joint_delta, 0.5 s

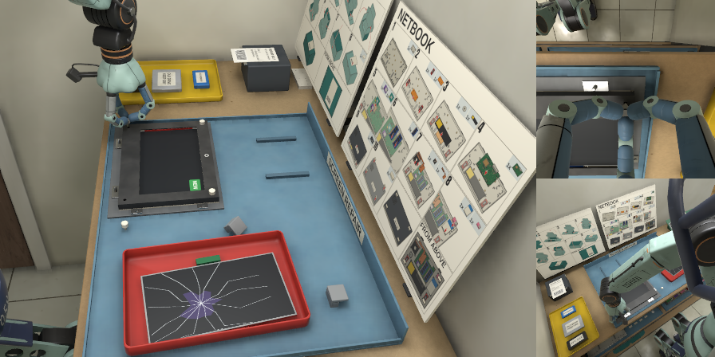R joints -46 16 113 -12 43 0, 294 312 41, 0 0 -100, 59 81 0, 6, tips 0 -12 132, 9 6 132, -9 5 132. Torso joints 149. Base. Camera 297 -645 662, 25 73 -64, 96 -28 6

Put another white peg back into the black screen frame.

R503506501499493499494t500505497i494497496m506497496 B500500500
